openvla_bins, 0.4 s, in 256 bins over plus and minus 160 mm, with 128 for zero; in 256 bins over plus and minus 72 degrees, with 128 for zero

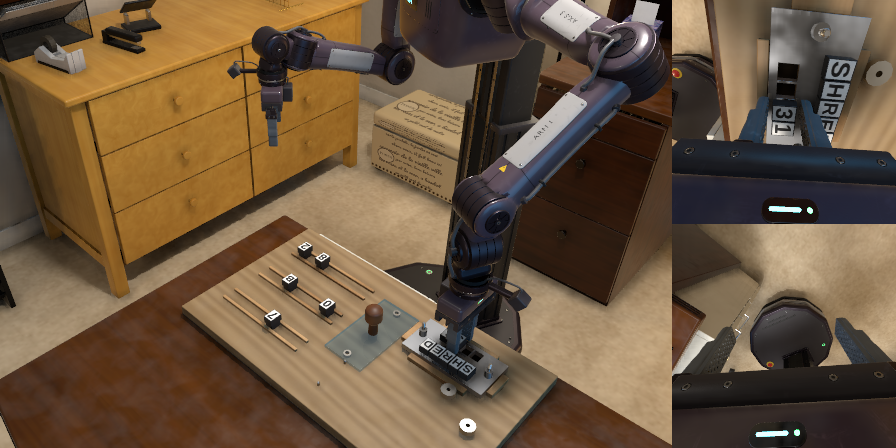R -146 -228 1582, -1 80 60, -1 -60 80, 110. L 215 200 1148, -1 80 60, -69 43 -58, 33. Base. Camera 1656, 1 -80 -60

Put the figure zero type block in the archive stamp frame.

128 128 128 128 128 128 255 126 116 119 128 128 128 76 128 128 128
